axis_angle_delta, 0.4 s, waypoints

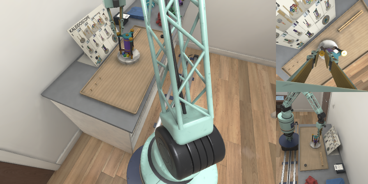R 794 -242 225, 1 -1 -100, -31 -95 1, 26. Base. Camera 38 166 718, 46 -35 -82, -61 -79 0

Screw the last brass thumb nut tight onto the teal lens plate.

position: -0.1 0.0 0.0; rotation: 0.01 0.00 -1.00 38.6; gripper: 1.7
base: 0.0 0.0 0.0
